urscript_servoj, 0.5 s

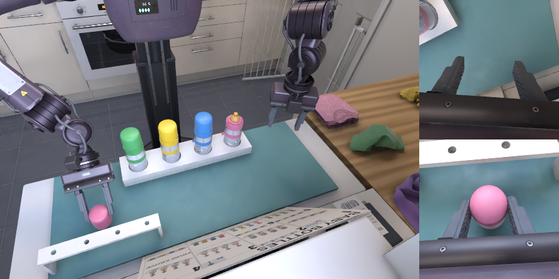R joints 81 66 -123 110 -8 -39 -73, 539 -280 68, 70 0 -71, 1 -100 0, 46. L joints 117 44 -129 99 -67 16 112, 498 255 185, 0 0 -100, 50 87 0, 64. Torso joints 774. Base. Camera 905 -138 670, -63 26 -73, 35 94 3
servoj([1.4171, 1.1499, -2.1384, 1.9225, -0.1333, -0.6823, -1.2682]) # right
rq_move(147) # right
servoj([2.0427, 0.7611, -2.2554, 1.7334, -1.1754, 0.2758, 1.9589]) # left
rq_move(106) # left
set_torso([0.774])
set_base([0.000, 0.000, 0.0000])

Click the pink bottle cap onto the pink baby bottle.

servoj([1.5522, 1.2157, -1.9947, 2.1743, -0.4794, -0.7304, -1.1335]) # right
rq_move(170) # right
servoj([2.0417, 0.7595, -2.2557, 1.7308, -1.1749, 0.2765, 1.9578]) # left
set_base([0.000, 0.000, 0.0003])
